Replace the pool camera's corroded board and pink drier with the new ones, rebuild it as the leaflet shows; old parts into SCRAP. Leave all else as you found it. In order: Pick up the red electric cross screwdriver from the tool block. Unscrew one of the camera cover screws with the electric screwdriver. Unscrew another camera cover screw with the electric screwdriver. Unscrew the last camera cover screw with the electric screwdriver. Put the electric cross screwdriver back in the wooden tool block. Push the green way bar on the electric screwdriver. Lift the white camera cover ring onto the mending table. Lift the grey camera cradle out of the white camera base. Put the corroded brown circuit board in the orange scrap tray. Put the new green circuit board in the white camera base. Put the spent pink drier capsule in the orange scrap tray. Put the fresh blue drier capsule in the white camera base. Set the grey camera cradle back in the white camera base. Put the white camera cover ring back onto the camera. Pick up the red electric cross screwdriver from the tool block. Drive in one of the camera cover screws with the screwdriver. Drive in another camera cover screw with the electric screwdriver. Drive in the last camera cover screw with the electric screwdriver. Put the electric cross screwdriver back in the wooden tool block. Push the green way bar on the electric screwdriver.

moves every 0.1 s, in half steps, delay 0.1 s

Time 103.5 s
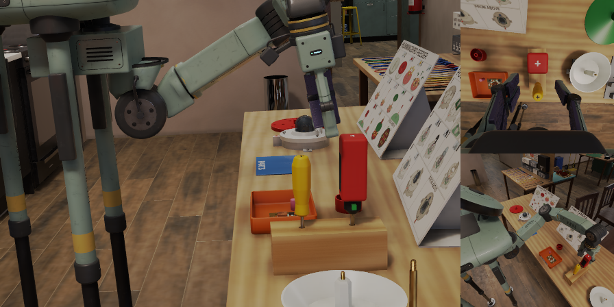C515 R537561515517599501497501400066e527524603

hold
hold
hold
R530512497498502499500
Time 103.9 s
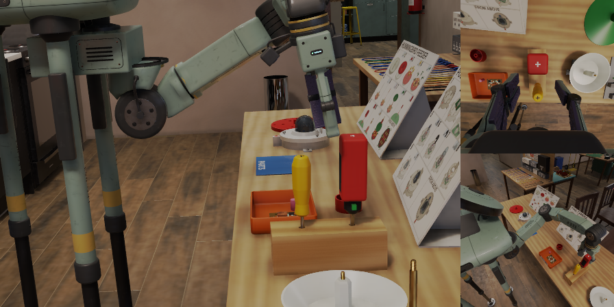C515 R538561515517599500497501400066e527524603

R556526497
R550550498
R529568499
R514572500
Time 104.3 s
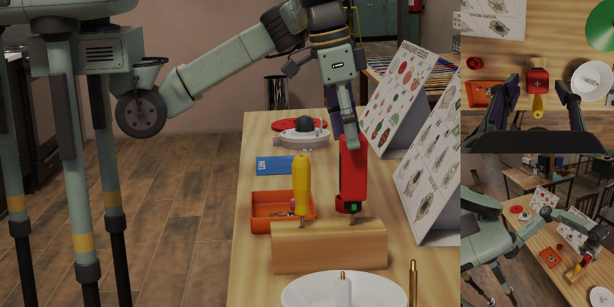C515 R546569515517599499496500400066e529528603

R512566500
R507542500
hold
hold
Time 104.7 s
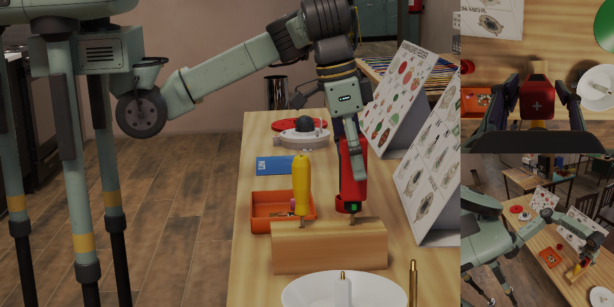C515 R548580515517598499496500400066e532534604

R500498500498500499464
hold
hold
hold
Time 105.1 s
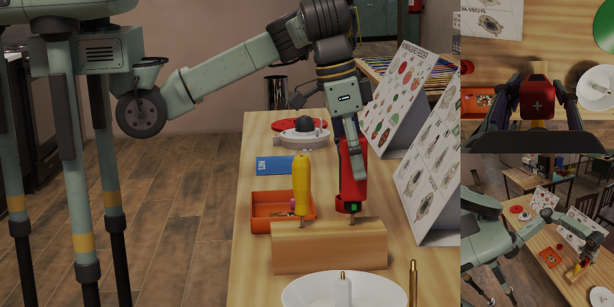C515 R548580515518598499496499400055e532534605

hold
hold
hold
hold
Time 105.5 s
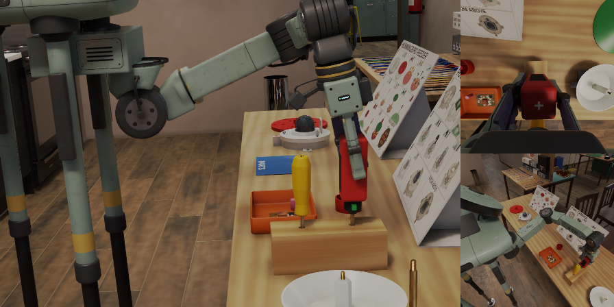C515 R548580515518598499496499400042e532534605

hold
hold
hold
hold
R500466500
